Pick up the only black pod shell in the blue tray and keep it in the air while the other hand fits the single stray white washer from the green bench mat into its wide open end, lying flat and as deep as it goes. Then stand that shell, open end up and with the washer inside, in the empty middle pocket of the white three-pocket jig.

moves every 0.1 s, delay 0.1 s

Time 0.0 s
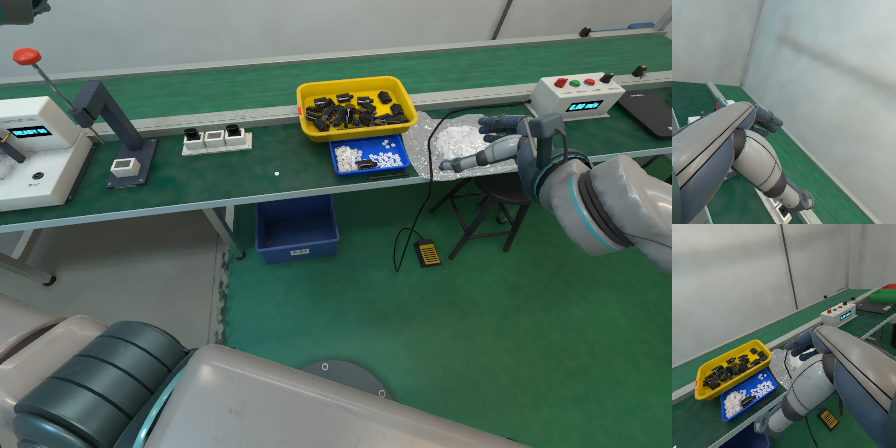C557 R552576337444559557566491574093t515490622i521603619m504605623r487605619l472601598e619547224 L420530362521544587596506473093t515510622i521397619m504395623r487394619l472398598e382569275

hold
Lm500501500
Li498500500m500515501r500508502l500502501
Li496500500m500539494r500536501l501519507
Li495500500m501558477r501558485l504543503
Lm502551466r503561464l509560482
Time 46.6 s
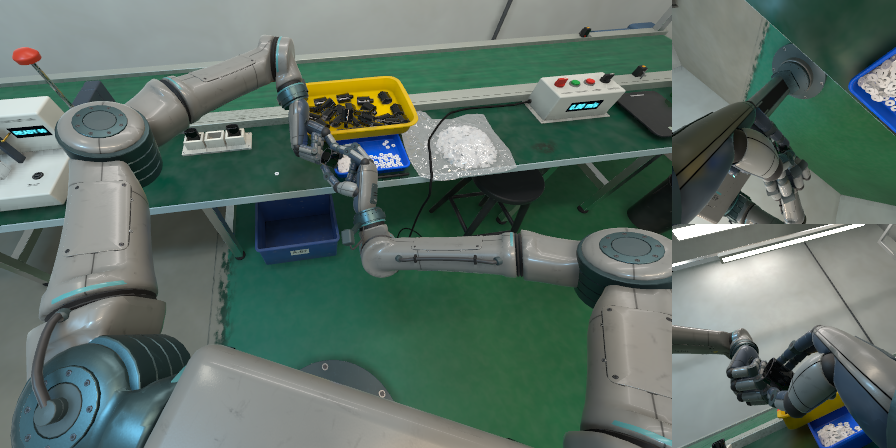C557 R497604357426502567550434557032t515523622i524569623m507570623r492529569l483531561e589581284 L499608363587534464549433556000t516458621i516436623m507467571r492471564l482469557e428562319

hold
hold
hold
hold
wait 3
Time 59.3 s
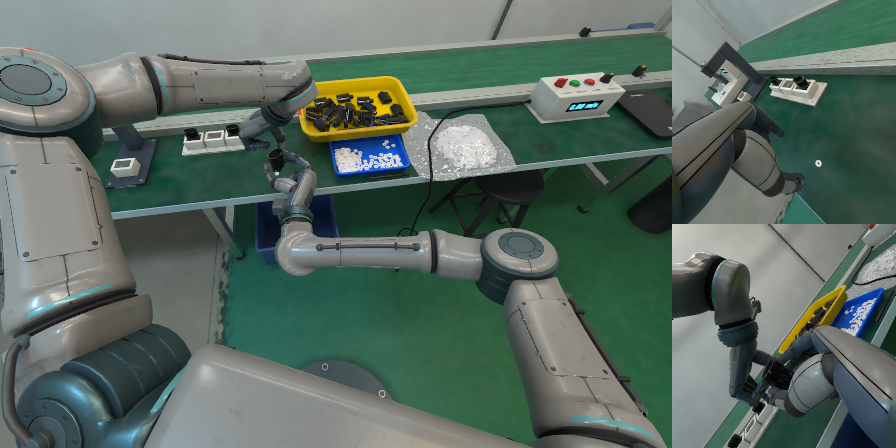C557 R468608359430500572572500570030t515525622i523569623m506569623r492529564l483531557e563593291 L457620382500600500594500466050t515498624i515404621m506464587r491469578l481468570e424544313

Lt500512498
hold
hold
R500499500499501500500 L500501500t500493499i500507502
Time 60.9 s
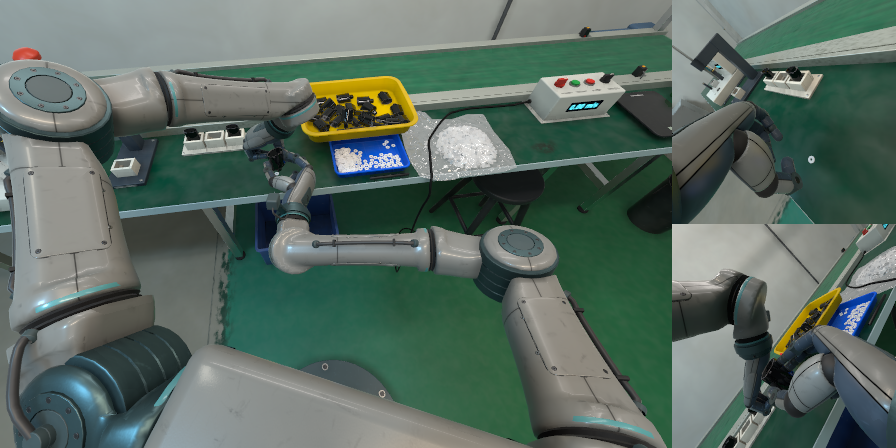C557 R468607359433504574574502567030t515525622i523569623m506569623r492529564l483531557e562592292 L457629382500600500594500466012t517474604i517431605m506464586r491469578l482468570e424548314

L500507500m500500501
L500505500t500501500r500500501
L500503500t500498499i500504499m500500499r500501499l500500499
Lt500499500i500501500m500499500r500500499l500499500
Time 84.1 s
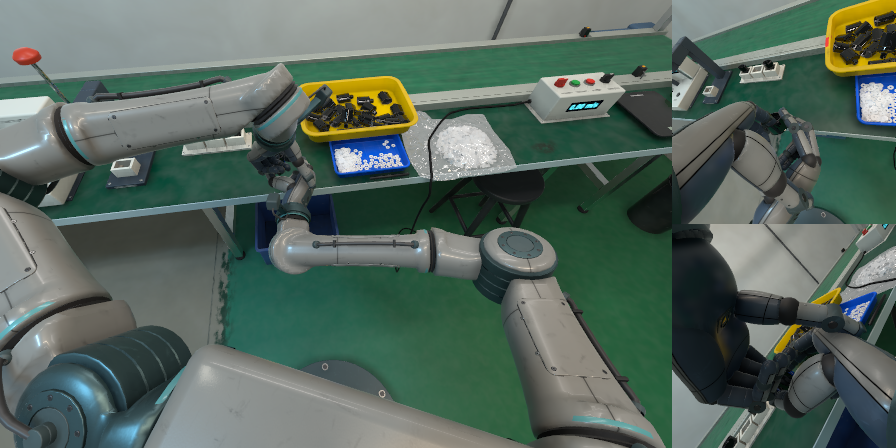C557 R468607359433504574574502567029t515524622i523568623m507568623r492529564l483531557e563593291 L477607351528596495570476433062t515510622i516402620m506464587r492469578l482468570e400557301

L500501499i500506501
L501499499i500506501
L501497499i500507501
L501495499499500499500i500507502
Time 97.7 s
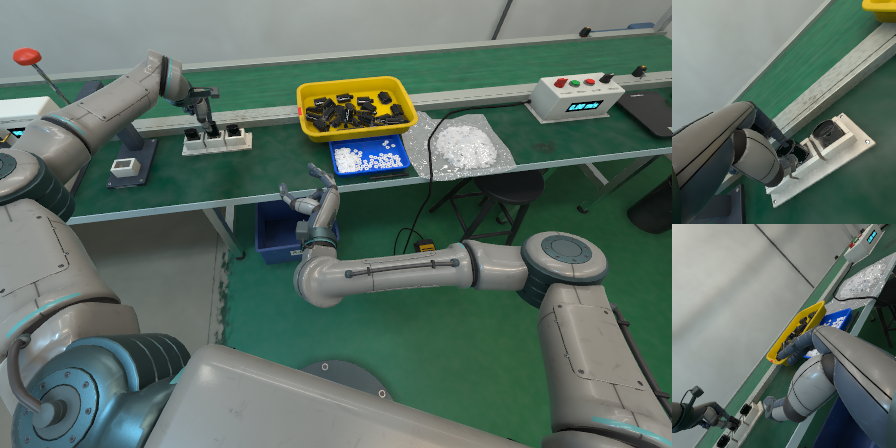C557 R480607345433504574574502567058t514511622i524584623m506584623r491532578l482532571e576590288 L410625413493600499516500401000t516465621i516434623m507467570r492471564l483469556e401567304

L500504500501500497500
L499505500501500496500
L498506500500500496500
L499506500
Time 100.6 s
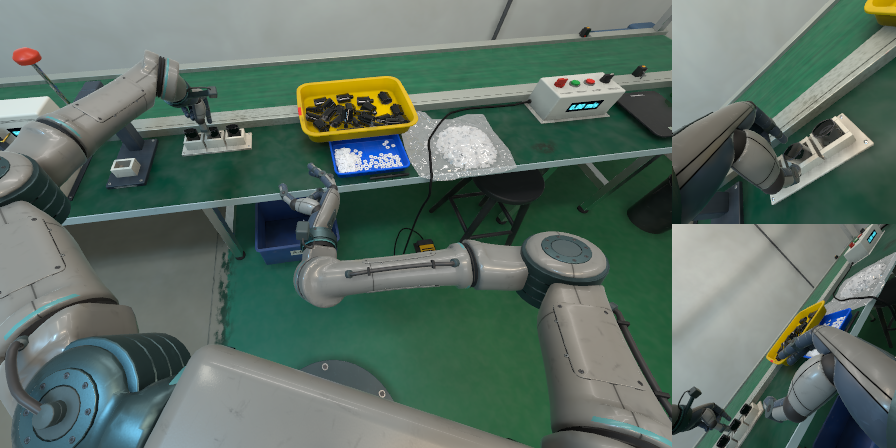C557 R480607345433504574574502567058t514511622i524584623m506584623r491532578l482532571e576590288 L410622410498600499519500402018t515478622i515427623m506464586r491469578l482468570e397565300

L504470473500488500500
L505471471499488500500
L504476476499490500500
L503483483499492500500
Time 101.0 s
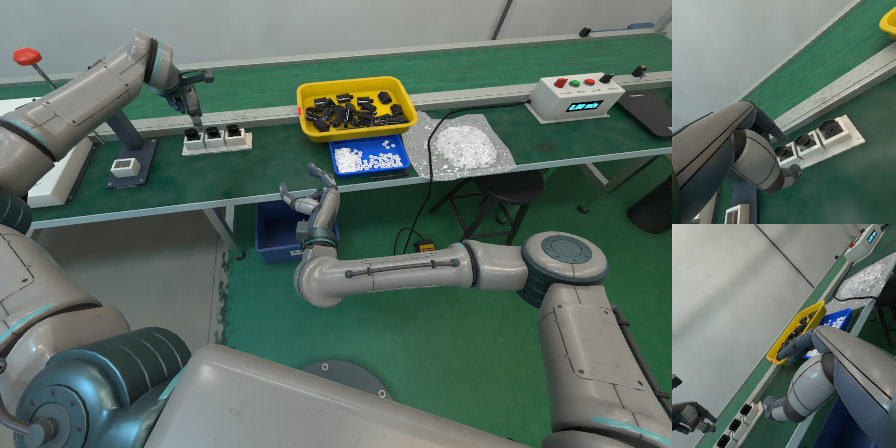C557 R480607345433504574574502567058t514511622i524584623m506584623r491532578l482532571e576590288 L412609399498600500535501406018t515478622i515427623m506464586r491469578l482468570e391564292

L502491490
L501497497499498500500
L500500500
hold
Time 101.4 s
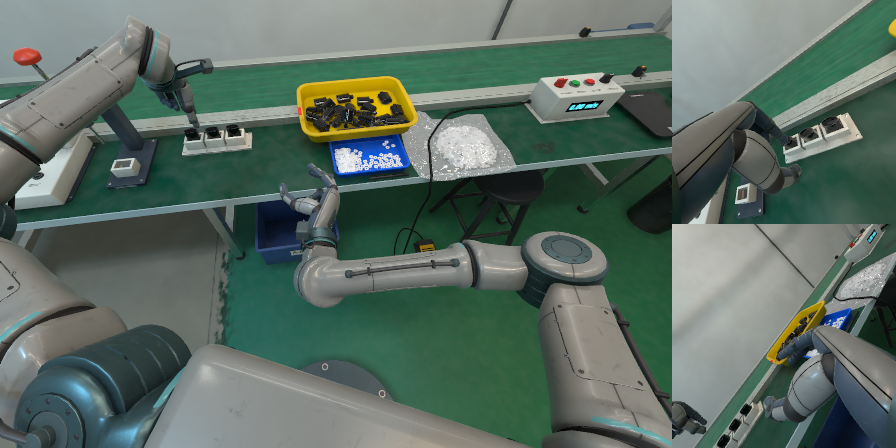C557 R480607345433504574574502567058t514511622i524584623m506584623r491532578l482532571e576590288 L413605395498600499541500409018t515478622i515427623m506464586r491469578l482468570e391563292

hold
hold
hold
hold
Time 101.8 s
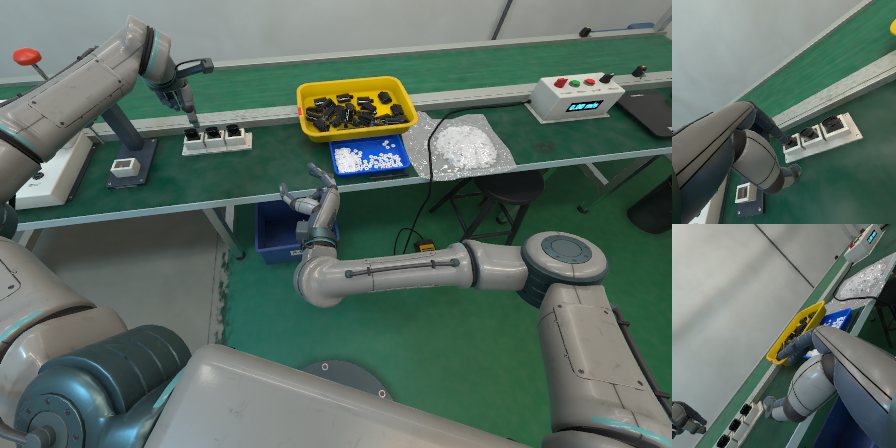C557 R480607345433504574574502567058t514511622i524584623m506584623r491532578l482532571e576590288 L413605395498600499541500409018t515478622i515427623m506464586r491469578l482468570e391563292

hold
hold
hold
hold
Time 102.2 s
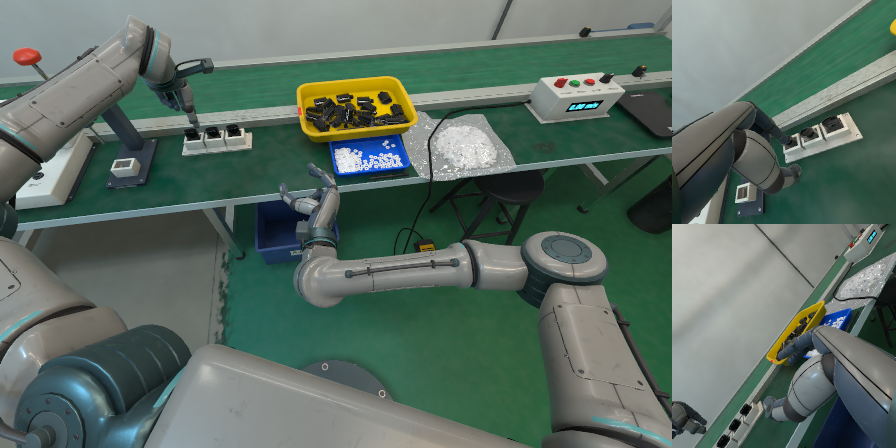C557 R480607345433504574574502567058t514511622i524584623m506584623r491532578l482532571e576590288 L413605395498600499541500409018t515478622i515427623m506464586r491469578l482468570e391563292

done
